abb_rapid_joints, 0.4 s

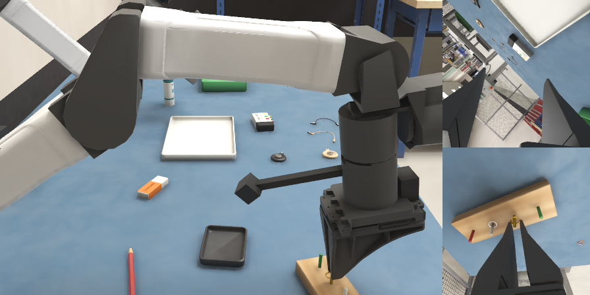R joints 10 56 40 75 90 1, 535 -216 889, 15 2 -99, -15 99 0, 11. L joints -35 -43 149 31 53 11, 287 323 960, 79 -19 -58, -23 79 -57, 75. Camera 447 -689 1259, -9 90 -42, 100 10 0
T_ROB_R: MoveAbsJ [10.0,55.9,40.0,75.2,90.2,1.4], vmax, fine, tool0;
T_ROB_R: g_MoveTo 10.7;
T_ROB_L: MoveAbsJ [-34.6,-43.2,148.9,31.1,53.0,11.3], vmax, fine, tool0;
T_ROB_L: g_MoveTo 75.0;

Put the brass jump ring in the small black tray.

T_ROB_R: MoveAbsJ [10.0,54.3,40.1,75.4,90.2,1.4], vmax, fine, tool0;
T_ROB_R: g_MoveTo 8.4;
